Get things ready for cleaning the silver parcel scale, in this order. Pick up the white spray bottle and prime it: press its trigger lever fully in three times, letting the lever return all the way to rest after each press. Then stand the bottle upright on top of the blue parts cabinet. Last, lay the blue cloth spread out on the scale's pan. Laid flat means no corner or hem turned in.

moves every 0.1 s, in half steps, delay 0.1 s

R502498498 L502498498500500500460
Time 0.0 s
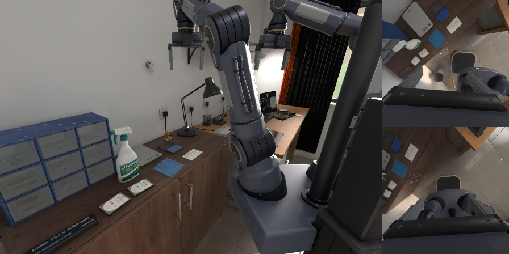C521 R586513445500600500599500512110e649485410 L498513438500600500599500512110e524488372

L498504498504502503460
L490512498508502503460
R503500496 L478528498515506509500
L465544500524508512500
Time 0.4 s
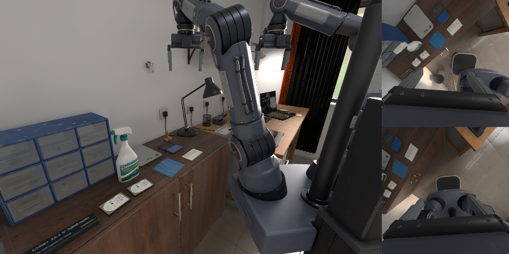C521 R586513445500600500599500512110e649485410 L497515438499600503599501511106e524488370

L455554501530510515460
L451558502534512518466
L451562504536510516500
L449564502538506514500
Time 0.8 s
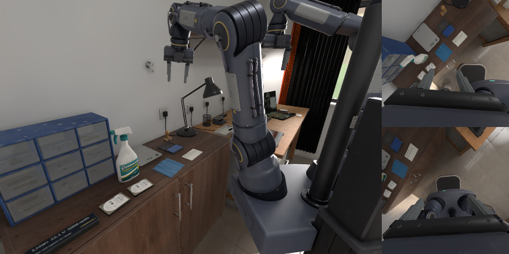C521 R586513445500600500599500512110e649485410 L487527439489596525599510504051e528488359

L449564502538502512500
L447566501539500510500
L449566500537496508500
L450566498537490506500
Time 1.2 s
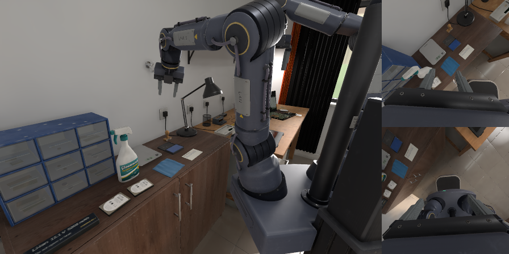C521 R586513445500600500599500512110e649485410 L475543440482584551598517508051e533491348

L454562496536484506500
L454562494534480504500
L457560493532476503500
L457558491530472505500
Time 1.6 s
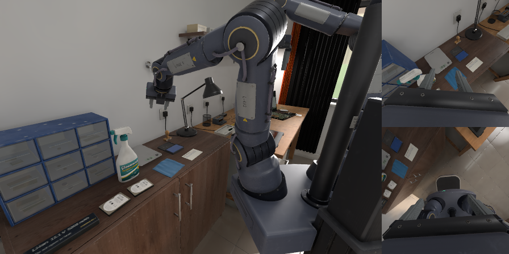C521 R586513445500600500599500512110e649485410 L466555439474571566596516522051e532492345

L459554489526468504500
L463550488522468504500
L465548488519466505500
L468548487517464505500
